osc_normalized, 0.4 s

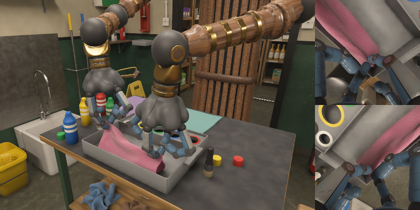R 784 -94 112, 0 12 -99, 100 0 0, 1, tips 0 1 172, 34 0 132, 1 21 181, -34 0 132. L 819 117 86, 0 -12 -99, -100 1 0, 0, tips 0 16 182, 35 0 132, 0 -3 172, -34 0 132. Base. Camera 1231 398 428, -77 -52 -37, -56 83 0

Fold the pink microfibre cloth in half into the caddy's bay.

[-0.032, -0.002, -0.024, 0.000, 0.000, 0.000, 1.00, 0.000, 0.000, 0.000, 0.000, 0.000, 0.000, 0.000, 0.000, 0.000, 0.000, 0.000, 0.000, -0.025, -0.005, -0.015, 0.000, 0.000, 0.000, 1.00, 0.000, 0.000, 0.000, 0.000, 0.000, 0.000, 0.000, 0.000, 0.000, 0.000, 0.000, 0.000, 0.000, 0.000, 0.000]
